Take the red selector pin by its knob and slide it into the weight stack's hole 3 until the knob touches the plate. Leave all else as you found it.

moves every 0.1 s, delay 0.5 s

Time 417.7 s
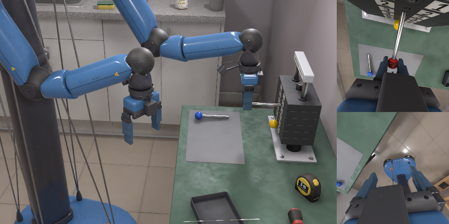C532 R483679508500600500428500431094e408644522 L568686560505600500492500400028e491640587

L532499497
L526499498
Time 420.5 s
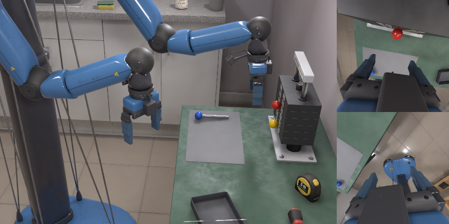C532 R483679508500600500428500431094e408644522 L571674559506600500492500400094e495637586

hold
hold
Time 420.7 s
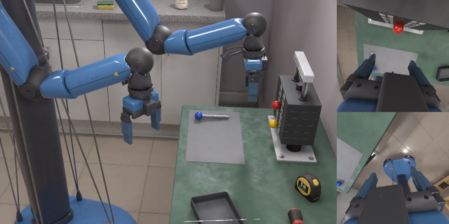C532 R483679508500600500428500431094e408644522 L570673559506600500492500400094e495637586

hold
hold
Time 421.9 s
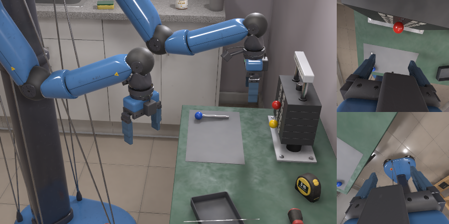C532 R483679508500600500428500431094e408644522 L570673559505600500492500400094e495637586

hold
hold
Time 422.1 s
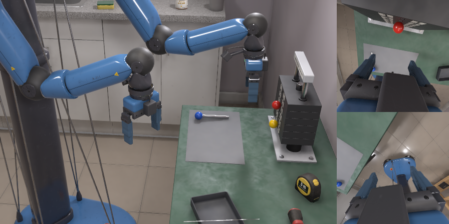C532 R483679508500600500428500431094e408644522 L570673559505600500492500400094e495637586

done
